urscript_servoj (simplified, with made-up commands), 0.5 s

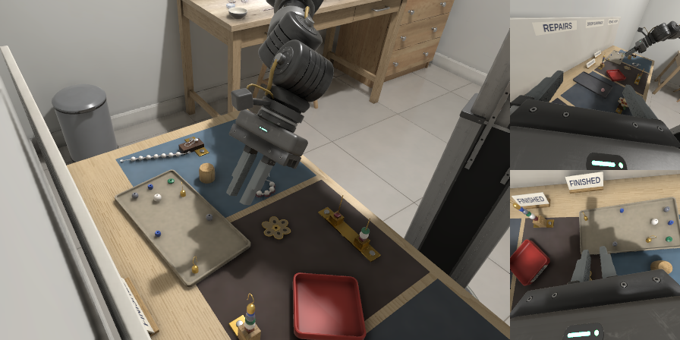R joints 5 36 -32 109 -15 -62 -119, 502 -291 80, 62 -2 -79, -4 -100 0, 19. L joints 67 46 -118 64 28 50 -107, 605 259 214, 24 -94 -24, -97 -23 -7, 110. Torso joints 945. Base. Camera 842 -10 507, -61 -46 -65, -63 77 4
right: servoj([0.0943, 0.6271, -0.5565, 1.8966, -0.2598, -1.0888, -2.0738])
right: rq_move(212)
left: servoj([1.1682, 0.8000, -2.0536, 1.1247, 0.4920, 0.8812, -1.8666])
left: rq_move(0)
set_torso([0.945])
set_base([0.000, 0.000, 0.0000])

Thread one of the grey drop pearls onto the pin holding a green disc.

right: servoj([0.1247, 0.6238, -0.5579, 1.7207, -0.1538, -1.0055, -2.0856])
left: servoj([1.1673, 0.7999, -2.0534, 1.1246, 0.4926, 0.8815, -1.8671])
set_base([0.000, 0.000, -0.0004])
